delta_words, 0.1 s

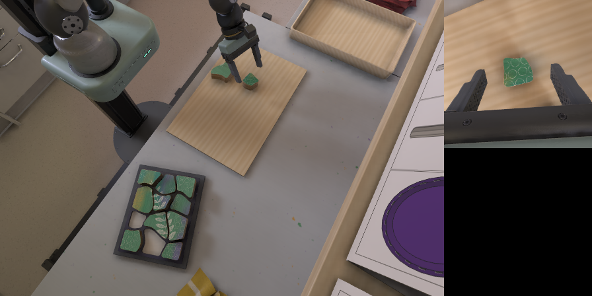R 66 681 495, 34 85 -40, -76 0 -65, 79. Camera 758, -3 94 33, 100 3 0

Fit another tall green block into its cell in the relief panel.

R right 5 down 17 near 4 cw 1 close 19
